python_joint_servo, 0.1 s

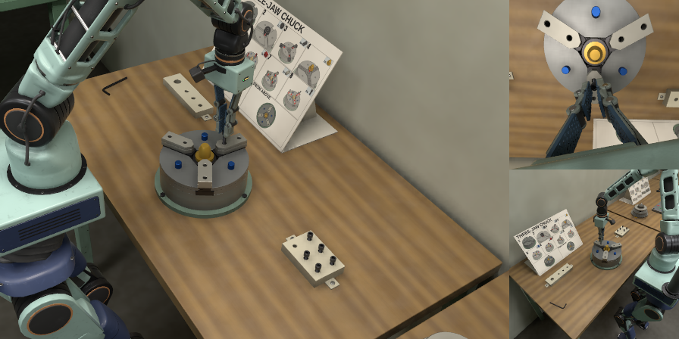R joints 44 30 53 118 -32 48 -168, 443 0 159, -1 0 -100, -28 96 0, 11. Torso joints 395. Base. Camera -210 -955 1049, 47 59 -66, 82 -56 8
arm.servo_j([0.761, 0.517, 0.923, 2.062, -0.561, 0.838, -2.929])
arm.gripper.move(0.011)
torso.move(0.395)
base.move(0.000, 0.000, 0.000)

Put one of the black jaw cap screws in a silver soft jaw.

arm.servo_j([0.775, 0.541, 0.944, 2.066, -0.598, 0.838, -2.898])
arm.gripper.move(0.000)
